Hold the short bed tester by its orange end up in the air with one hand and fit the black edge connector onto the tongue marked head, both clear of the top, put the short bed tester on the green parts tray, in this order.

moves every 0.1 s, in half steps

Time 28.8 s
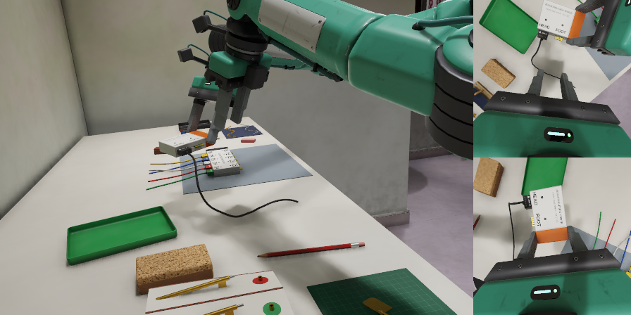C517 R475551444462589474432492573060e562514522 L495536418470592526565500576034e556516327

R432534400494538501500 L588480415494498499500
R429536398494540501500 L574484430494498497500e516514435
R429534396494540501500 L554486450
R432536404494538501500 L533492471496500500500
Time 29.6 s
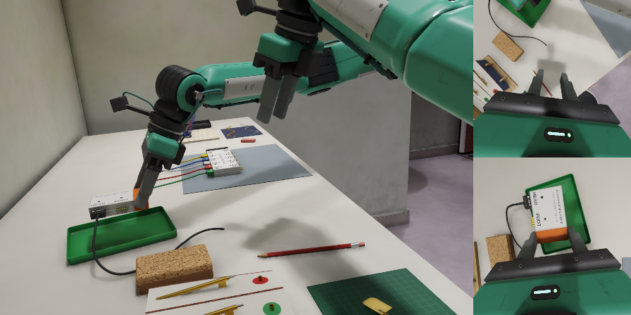C517 R448570410454588488473499596060e545521478 L511532402469593521564504576034e559519311

R488552523
R496538526
R498522518500500500500
R499508508
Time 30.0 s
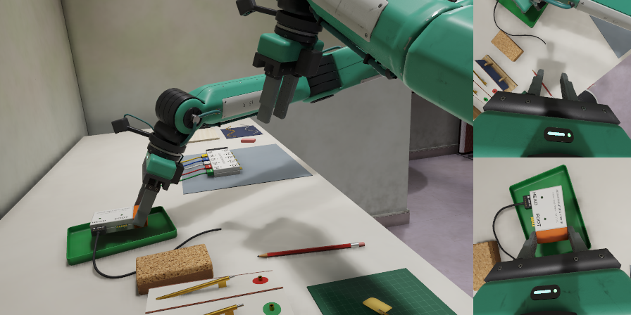C517 R446579415454588489476500597060e546525478 L511533402470593521564504576034e559519311

L502498498
hold
hold
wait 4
R502496502
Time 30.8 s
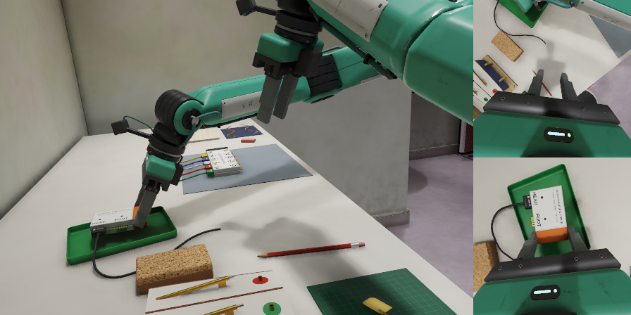C517 R446579415454588489475500597060e546525478 L511533402470593521565504576034e559519311

hold
hold
hold
R504498498
R504502498
